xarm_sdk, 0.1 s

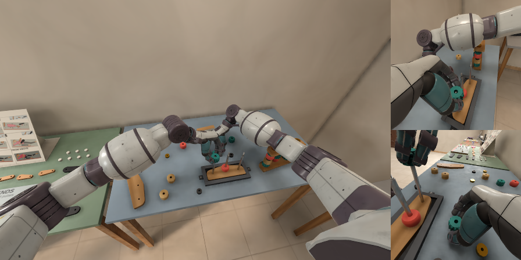R 638 -286 805, -42 7 -91, 17 98 0, 44, tips 21 26 153, 34 90 155, 9 90 154. L 519 -222 950, -35 -25 -90, -58 82 0, 32, tips 21 -31 153, 34 -83 154, 9 -83 154. Camera 137 -22 1528, 69 -19 -70, -27 -96 0
right.set_servo_cartesian([637.7, -285.7, 805.4, 180.0, -25.1, 170.0])
right.set_gripper_position(314)
right.move_thumb(21.3, 25.5, 153.4)
right.move_index(33.7, 89.7, 154.7)
right.move_middle(9.2, 90.1, 154.2)
left.set_servo_cartesian([518.9, -221.6, 950.4, 179.9, -25.4, -144.6])
left.set_gripper_position(227)
left.move_thumb(21.3, -30.9, 153.0)
left.move_index(33.5, -83.4, 154.2)
left.move_middle(8.6, -82.8, 154.2)

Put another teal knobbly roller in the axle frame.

right.set_servo_cartesian([637.8, -285.7, 805.4, 180.0, -25.1, 170.0])
right.set_gripper_position(252)
right.move_thumb(21.2, 29.9, 153.3)
right.move_index(33.7, 84.8, 154.7)
right.move_middle(9.2, 85.7, 154.2)
left.set_servo_cartesian([519.2, -221.4, 914.8, 180.0, -25.3, -144.7])
left.set_gripper_position(86)
left.move_thumb(21.8, -49.4, 149.0)
left.move_index(32.5, -75.4, 152.2)
left.move_middle(8.6, -75.2, 151.7)
